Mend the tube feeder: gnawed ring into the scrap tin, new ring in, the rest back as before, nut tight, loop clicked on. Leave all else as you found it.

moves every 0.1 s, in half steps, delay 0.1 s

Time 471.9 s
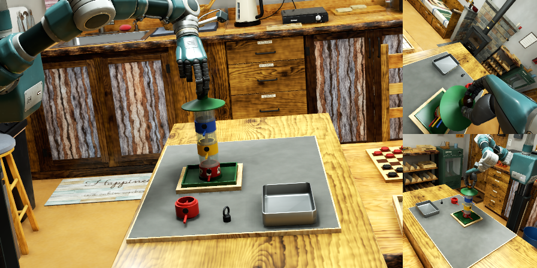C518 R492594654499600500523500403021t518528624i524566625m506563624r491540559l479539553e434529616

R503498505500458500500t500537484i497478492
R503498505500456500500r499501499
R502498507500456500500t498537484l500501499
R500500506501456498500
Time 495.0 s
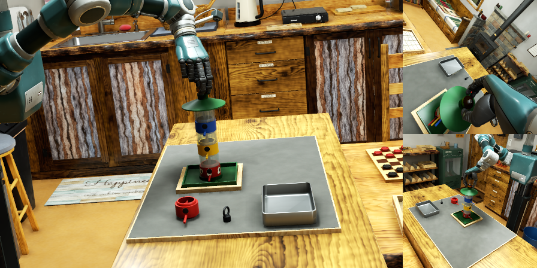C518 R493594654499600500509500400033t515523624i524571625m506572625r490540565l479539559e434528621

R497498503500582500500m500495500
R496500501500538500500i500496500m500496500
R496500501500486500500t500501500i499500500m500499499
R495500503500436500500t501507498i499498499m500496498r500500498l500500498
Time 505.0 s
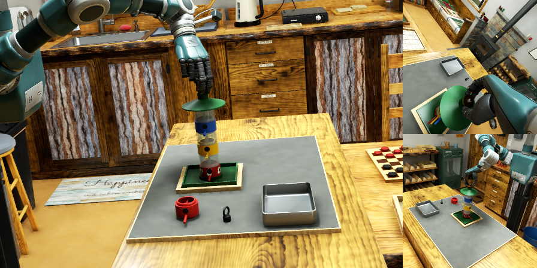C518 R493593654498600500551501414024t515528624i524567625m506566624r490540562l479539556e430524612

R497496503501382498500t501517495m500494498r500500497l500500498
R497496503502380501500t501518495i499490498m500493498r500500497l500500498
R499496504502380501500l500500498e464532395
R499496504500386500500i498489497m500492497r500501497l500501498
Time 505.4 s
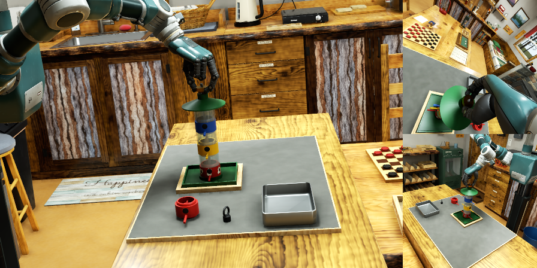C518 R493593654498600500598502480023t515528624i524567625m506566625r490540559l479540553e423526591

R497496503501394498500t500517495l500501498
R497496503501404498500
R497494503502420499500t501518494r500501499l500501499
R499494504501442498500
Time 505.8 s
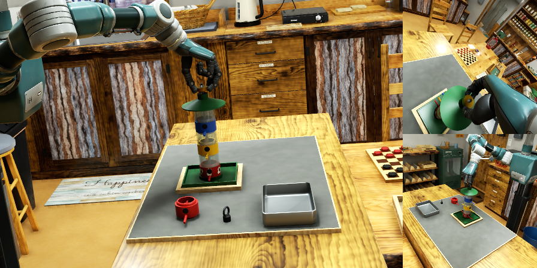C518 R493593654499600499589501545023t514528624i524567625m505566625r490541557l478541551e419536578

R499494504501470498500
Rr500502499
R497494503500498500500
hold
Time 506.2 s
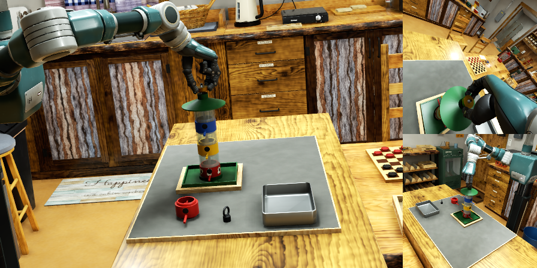C518 R493593654500600500582500557023t514528624i524567625m505566625r490543556l478542551e419539577

hold
R497498503
hold
hold
R497498503
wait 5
Rt501510498i499494499m500496499
Rt500501500i500499500m500499500
Rt500499500i500501500m500501500
Rt500499500i500502500m500502500
R498500501t500499500i500502500m500502500
Rt500498500i500503500m500502500
Rt500498500i500502500m500502500
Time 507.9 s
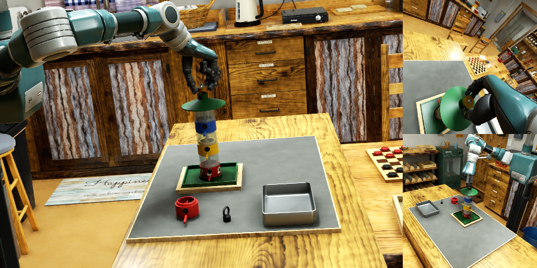C518 R493593654500600500582500557030t514525624i524571626m505569625r490543556l478542551e419539576

hold
Rt501498500r500498504l501498502
Rm501501500l501497503
R497498503500510500500r500498507l500498505
R499498504500532500500r500500504
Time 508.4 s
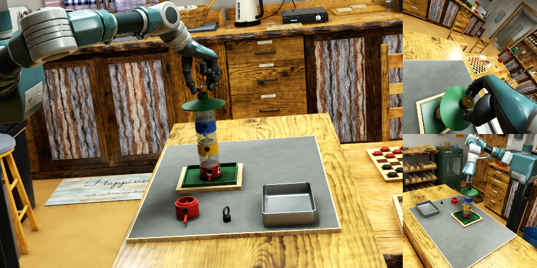C518 R493593654500600500583500555033t515523624i524571626m506571625r490541560l479539554e419539577

R497496503499558502500r500500504l500500502
R497498503498580501500l501500502
R499500504498596499500r499500502
R499500504498608499500r500500502l500500502e524448581
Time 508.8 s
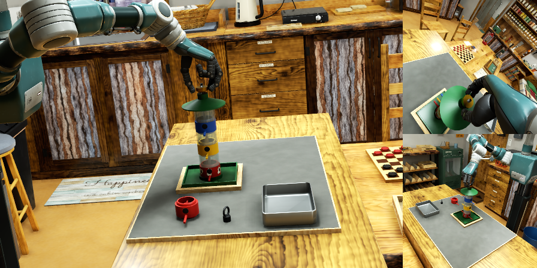C518 R493593654499600499600501508033t515523624i524571626m506571625r490541564l479539558e421531584

R499500502500616500500l500500502
R499500502500620500500r500499501
R499500502498620499500e540484611
R499500504498620501500
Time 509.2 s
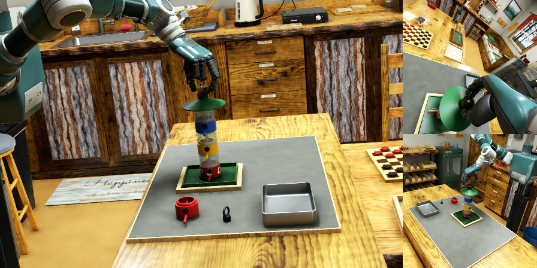C518 R493593654499600500575501433033t515523624i524571626m506571625r490540566l479539559e427524604

R497500503498620501500
R495502503499620502500
R495500503499616502500t500503500i500496500m500497500
R497500503499596502500t500505500i500495500m500495500
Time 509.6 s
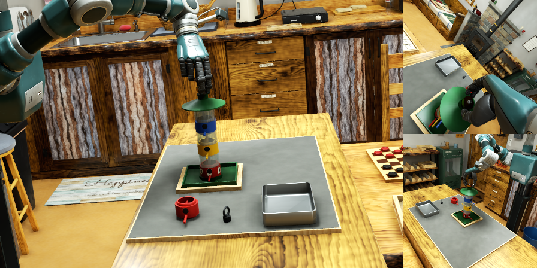C518 R493593654499600500511500401033t515523624i524571626m506571625r490540566l479539559e433527618

R497500503500568500500
R498498501500516500500t501505499i500497499m500498499e504506516
R496498501500466500500t502511497i499494498m500495498r500500497l500501498
R496498501500422500500t503519494i499491497m500492496l501500497
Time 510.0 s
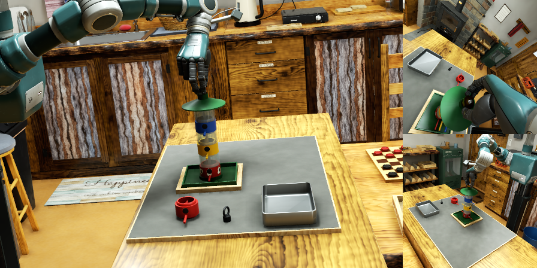C518 R493593654499600500478500402026t515526624i524567625m506568625r490540566l479539559e437532627

R498498501500396500500m500491497r500500497l501501497
R498498499500382500500t499515496m500493498r500500497l501501498
R498496499501380498500t499517495m500492498r500500497l501500498
R498496499501380498500r500500497l500500498e461488400
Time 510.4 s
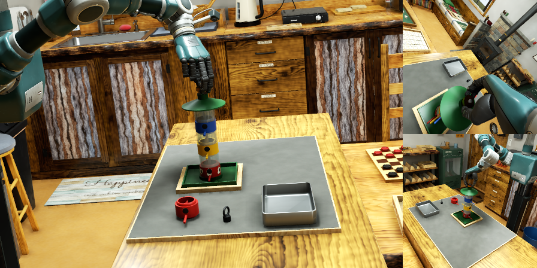C518 R493593654498600500556501417023t517528624i524565625m506567625r490540561l479540555e430524610

R498496499500380500500r500500497l500500498
R498496499500380500500t498517495l500500498
R498496501502382499500r500501497l500501498
R498496501502388499500e471544409
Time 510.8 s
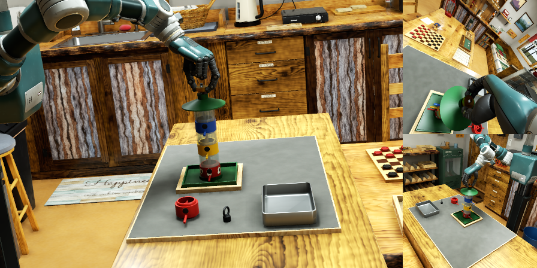C518 R493593654499600499599501486023t516528624i524565625m506567625r490540558l479540553e422528589

R498498499502396499500
R500498500500410500500m500492496r500501499l500501499
R500498500502426501500
R502496501502450501500
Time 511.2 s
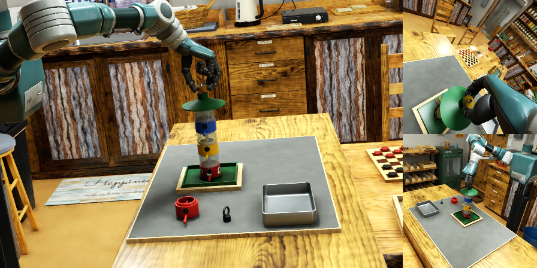C518 R493593654499600499588501548023t515528624i524565625m506568625r490541557l478542551e420537578

Rr499502499
hold
R499498502
hold
hold
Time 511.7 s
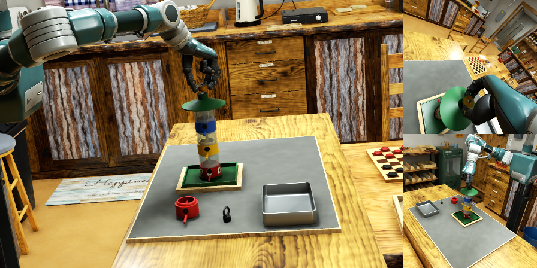C518 R493592654499600500582501557023t515528624i524565625m507567624r490543556l478542551e420539577

R499484502500500500500
R499468502
R499456498
R501458490500504500500
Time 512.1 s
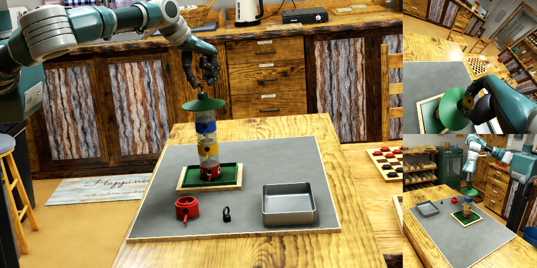C518 R493588654499600500582501557023t515528624i524565625m507568624r490543556l478542551e419538577

R506482471500510500500
R511516451500514500500t500511497i499496499m500494498e484506481
R517548430500516500500t500512497i499495499
R520564420500520500500t500514496i498494499m500492498
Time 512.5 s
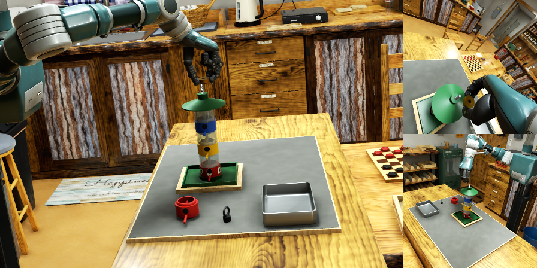C518 R495589644499600500587501550024t514528624i524566625m507568625r490543556l478542551e416539573

R521576417500522500500t500511497i499495499m500493498
R520580418498522499500
R519582422498520499500t501511497
R518584428498522499500e491532481
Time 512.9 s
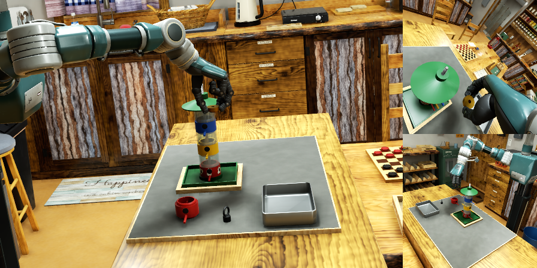C518 R500605627499600500593501537024t514528624i524566625m507568625r490543556l478542551e413546567

R515592436500522500500e495532486
R514596442500522500500t501512497
R511604453498522499500t501511497
R508608465498522499500t501512497
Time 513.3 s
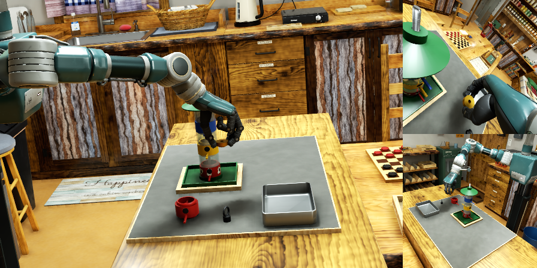C518 R503622616499600500597501524024t514528624i524566625m507568625r490543556l478542551e412551565

R504610478499520498500t501514496i498494498m499492497
R502610486501516498500t501516495i498493498m499491497
R500598494500510500500t502517495i498492498
R501580498m500491497e517536513
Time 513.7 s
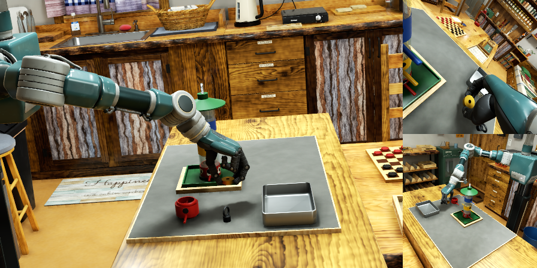C518 R504647611499600500599501511023t514528624i523566625m506568625r490543556l478542551e417564566

R499552502i499492498
R497532503t500511497i499495498m500494498
R498512501
Ri499495499
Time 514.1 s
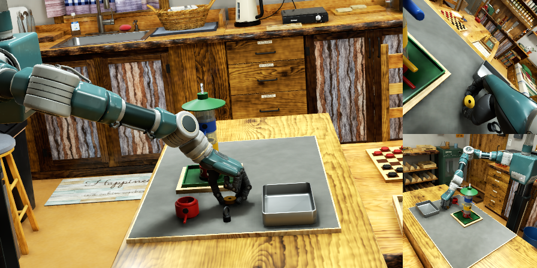C518 R504655611499600500599501510024t515528624i523566625m506568625r490543556l478542551e418567568

R498500501t500511497
hold
hold
R498504501
R498506501
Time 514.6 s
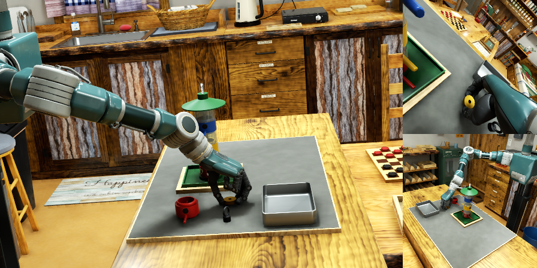C518 R504655611499600500599501510024t515528624i523566625m506568625r490543556l478542551e418567568

R498508501t500513497m501493498
Rt501515495i499494498m500492497
Rt501517495i499493498m500491497
hold
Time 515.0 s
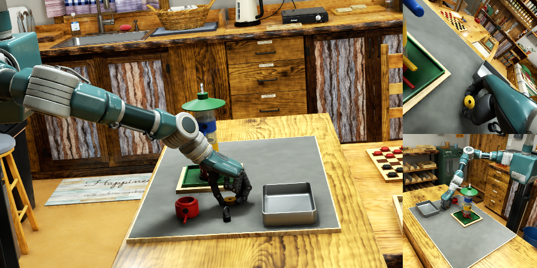C518 R504655611499600500599501510023t514528624i523565625m506567625r490543556l478542551e418567568

hold
R499498502500500500500
hold
hold
hold
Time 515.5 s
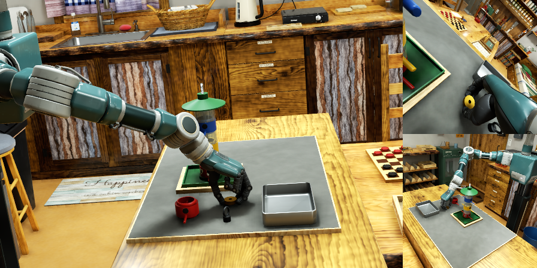C518 R505655611499600500599501510023t514528624i524565625m506567625r490543556l478542551e418567568

hold
R497500503t500512497i499495499m500494498
Rt500504499i500499499m500498499
Rt500499500i500501500m500501500
Rt500499500i500501500m500501500
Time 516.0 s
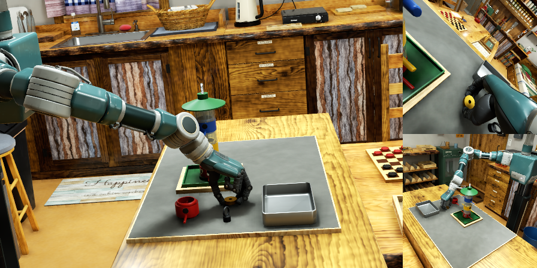C518 R504655611499600500599501510025t514527624i524566625m506569625r490543556l478542551e418567568

Rt500498500i500502500m500502500
Rt500498500i500503500m500502500
Rt500497500i500503500m500503500
Rt500497500i500503500
